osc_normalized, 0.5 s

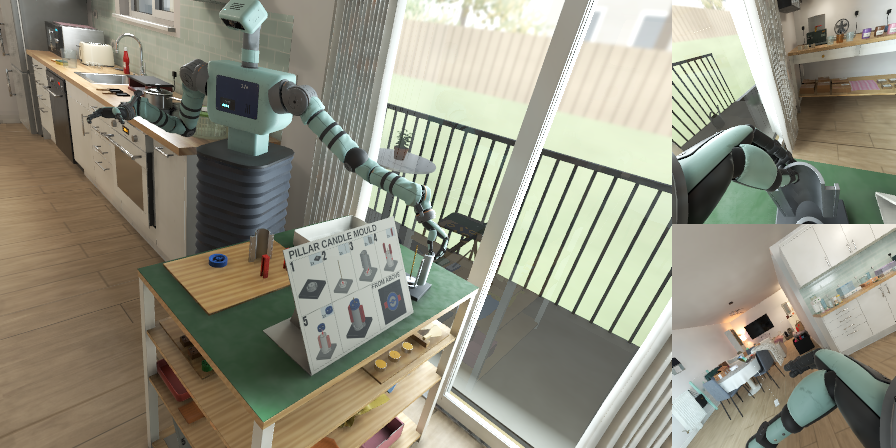R 371 -324 330, 72 66 -20, 68 -74 3, 81, tips 13 -10 103, 18 89 104, 3 90 105. L 217 864 139, 51 5 -86, 26 -96 10, 0, tips 13 -34 105, 20 -46 106, 5 -46 106. Base. Camera 1422 911 723, -87 -28 -42, -37 92 16

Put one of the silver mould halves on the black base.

[-0.002, 0.000, 0.000, 0.000, 0.000, 0.000, -1.00, 0.000, 0.000, 0.000, 0.000, 0.000, 0.000, 0.000, 0.000, 0.000, 0.002, -0.045, -0.032, 0.000, 0.000, 0.000, 1.00, 0.000, 0.000, 0.000, 0.000, 0.000, 0.000, 0.000, 0.000, 0.000, 0.000, 0.000, 0.000]
